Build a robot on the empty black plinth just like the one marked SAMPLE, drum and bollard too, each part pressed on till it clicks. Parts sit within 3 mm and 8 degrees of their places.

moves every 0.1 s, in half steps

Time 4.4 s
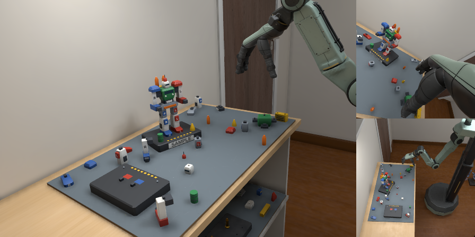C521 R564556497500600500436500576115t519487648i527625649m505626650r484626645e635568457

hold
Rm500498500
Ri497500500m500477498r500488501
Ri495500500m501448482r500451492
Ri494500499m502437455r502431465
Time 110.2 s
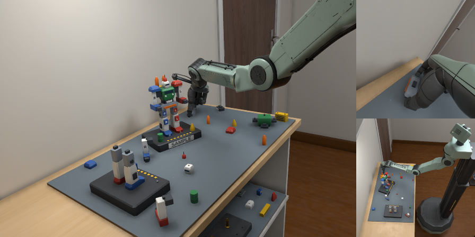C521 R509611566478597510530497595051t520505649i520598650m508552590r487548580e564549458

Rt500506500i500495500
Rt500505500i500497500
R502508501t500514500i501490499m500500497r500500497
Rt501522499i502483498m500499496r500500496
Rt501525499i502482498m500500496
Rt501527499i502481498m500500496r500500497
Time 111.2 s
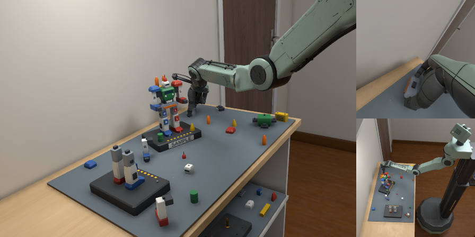C521 R509611566477597510530497595049t520506649i520595650m508552580r487549572e564549459

R510486498501496498500m500500496r500501497
R528474489500488500500t501525498i502479497m500501497r500501497
R545470478500482500500
R559472471502476501500t501524498m500502499r500501498
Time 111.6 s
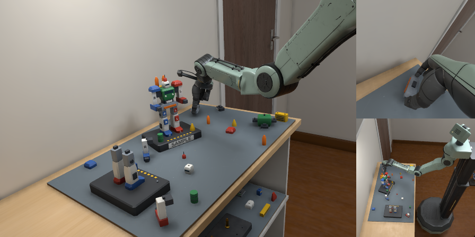C521 R515606563477597508522497597048t520508649i520596650m508553577r486550569e570555454

R574478466500468500500
R585484462497460500500
R587488459497456500500
R587490459499454502500
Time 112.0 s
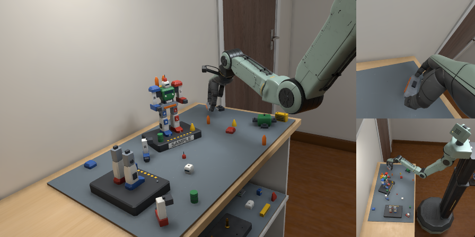C521 R532602555476597502494497600048t520508649i520596650m508554576r486551567e585566446

R587490459499456502500
R585496462497460500500
R577512465497466500500
R560526472497474500500
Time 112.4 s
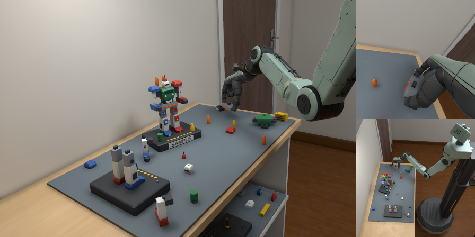C521 R549601547476597495468497595048t520508649i520596650m508554576r486551567e596570441

R538532483497486500500
R519530490497494500500
R507522495
R503510500
